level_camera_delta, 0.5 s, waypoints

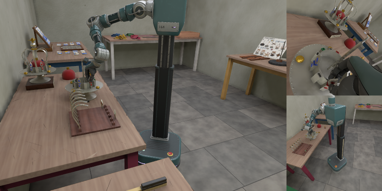R -344 429 1220, -7 100 4, -75 -8 66, 6, tips 13 38 124, 24 58 125, 5 59 125, -10 43 56, -22 42 51. Base. Camera 1308, 1 40 92, 100 -3 0

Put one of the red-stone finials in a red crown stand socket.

R502465473499483499508t501495500i500504500m501504500r500497508l501498506 B500500500
